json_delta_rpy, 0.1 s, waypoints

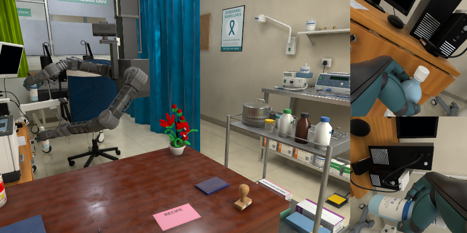R 626 -220 376, 15 -79 -59, 98 18 0, 40, tips 15 11 124, 22 67 126, 4 65 125, -13 61 121. L 612 -136 50, 20 -89 -40, -97 -23 2, 36, tips 16 -13 124, 21 -63 125, 4 -65 126, -12 -66 121. Base. Camera 656 1712 618, -50 -82 -26, -85 52 0

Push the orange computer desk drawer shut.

{"right": {"position": {"x": 1.6, "y": 0.8, "z": 1.7}, "rotation": {"roll": 0.3, "pitch": -0.2, "yaw": 0.1}, "grip": 0.27, "thumb": {"thumb_x": 1.4, "thumb_y": 32.1, "thumb_z": -7.0}, "index": {"index_x": -1.6, "index_y": -17.5, "index_z": -5.3}, "middle": {"middle_x": 0.7, "middle_y": -10.5, "middle_z": -4.0}, "ring": {"ring_x": 0.3, "ring_y": -2.9, "ring_z": -1.4}}, "left": {"position": {"x": 7.2, "y": 0.3, "z": 2.0}, "rotation": {"roll": 0.2, "pitch": -0.1, "yaw": -0.2}, "grip": 0.22, "thumb": {"thumb_x": 0.2, "thumb_y": -31.0, "thumb_z": -7.0}, "index": {"index_x": -1.0, "index_y": 16.2, "index_z": -5.9}, "middle": {"middle_x": 0.5, "middle_y": 8.5, "middle_z": -3.7}, "ring": {"ring_x": 0.1, "ring_y": 1.6, "ring_z": -0.5}}}
